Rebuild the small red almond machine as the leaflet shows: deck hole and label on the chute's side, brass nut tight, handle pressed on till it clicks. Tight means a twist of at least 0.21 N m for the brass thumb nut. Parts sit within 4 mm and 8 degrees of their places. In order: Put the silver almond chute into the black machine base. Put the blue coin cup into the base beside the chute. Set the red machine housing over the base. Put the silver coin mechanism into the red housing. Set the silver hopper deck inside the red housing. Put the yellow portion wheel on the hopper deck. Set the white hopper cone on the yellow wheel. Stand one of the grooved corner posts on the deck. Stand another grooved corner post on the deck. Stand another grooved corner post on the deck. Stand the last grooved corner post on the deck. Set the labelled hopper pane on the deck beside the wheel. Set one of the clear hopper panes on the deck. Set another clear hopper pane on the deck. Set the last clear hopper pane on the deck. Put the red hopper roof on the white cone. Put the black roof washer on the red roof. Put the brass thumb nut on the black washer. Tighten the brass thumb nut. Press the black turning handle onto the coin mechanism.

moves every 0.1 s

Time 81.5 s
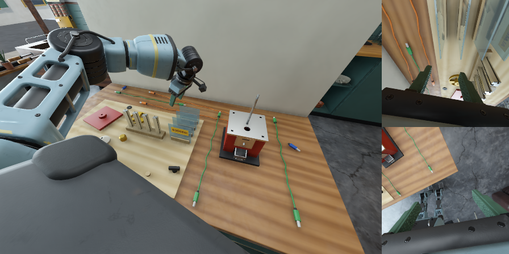C545 R600531255501600501585500447110e627512191 L480595389466592519453501411058e437529337 E532545

L442518515503471506500
L441520512502471507500
L443522508501472507500
L444524505500472507500
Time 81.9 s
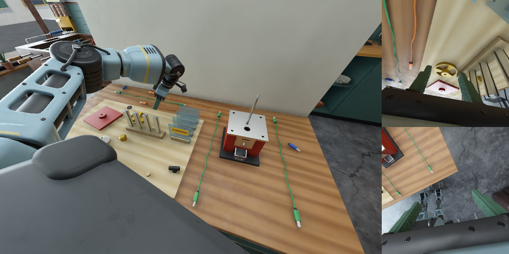C545 R600531255501600501585500447110e627512191 L455604394452588503495500400058e432536337 E532545

L445525502500472507500
L446525501500474506500
L452523499500482504500
L460518497500491502500
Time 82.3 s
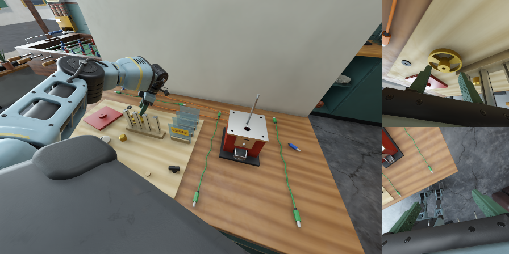C545 R600531255501600501585500447110e627512191 L433615394448584486527500404058e429544337 E532545

L477510497500497501500
hold
L501500500
hold
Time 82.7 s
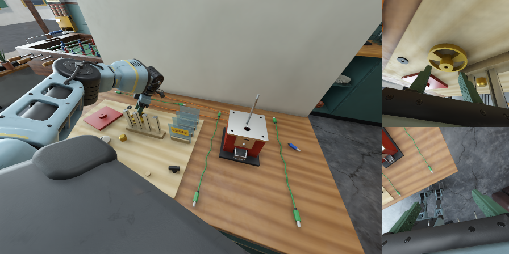C545 R600531255501600501585500447110e626512191 L429616393448584485528501404058e426545337 E532545

hold
hold
L500505500
L499511500
